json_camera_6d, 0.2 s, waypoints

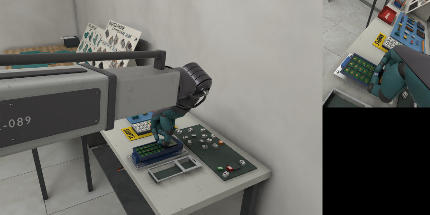R -5 105 793, -10 98 19, -47 -22 85, 0, tips 18 34 104, 19 57 104, 7 36 85, -8 31 77, -18 32 69. Base. Camera 479, 1 -90 -43
{"arm": {"position": [-0.005, 0.105, 0.793], "rotation": [-0.876, 0.004, -0.483, -0.472, -0.217, 0.854], "gripper": 0.000, "thumb": [0.018, 0.034, 0.104], "index": [0.019, 0.057, 0.104], "middle": [0.007, 0.036, 0.085], "ring": [-0.008, 0.031, 0.077], "little": [-0.018, 0.032, 0.069]}, "base": [0.000, 0.000, 0.000]}

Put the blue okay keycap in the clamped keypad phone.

{"arm": {"position": [-0.006, 0.109, 0.795], "rotation": [-0.865, -0.064, -0.498, -0.475, -0.215, 0.853], "gripper": 0.000, "thumb": [0.017, 0.034, 0.103], "index": [0.019, 0.056, 0.102], "middle": [0.006, 0.036, 0.085], "ring": [-0.008, 0.030, 0.076], "little": [-0.018, 0.032, 0.069]}, "base": [0.000, 0.000, 0.000]}
